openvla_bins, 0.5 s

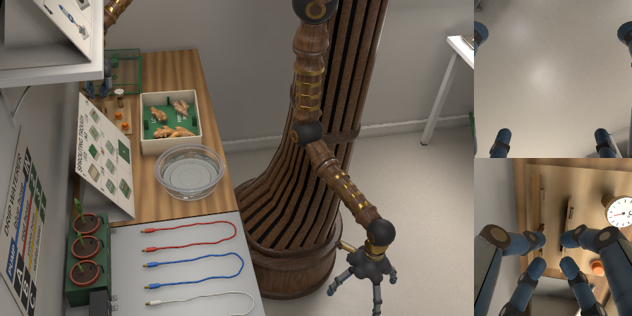R -578 -273 2047, -17 74 65, 86 44 -28, 33, tips 0 -27 178, 27 0 179, 0 26 179, -27 0 179. L 414 423 1637, -2 73 69, -21 -67 71, 195, tips 0 110 179, 110 0 179, 0 -110 179, -110 0 179. Base. Camera 2138, 2 -73 -69

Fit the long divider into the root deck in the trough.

104 150 124 127 133 138 44 128 128 128 128 128 128 128 128 128 128 128 128 128 128 128 128 128 128 255 128 128 128 128 128 128 128 128 128 128 128 128 128 128 128
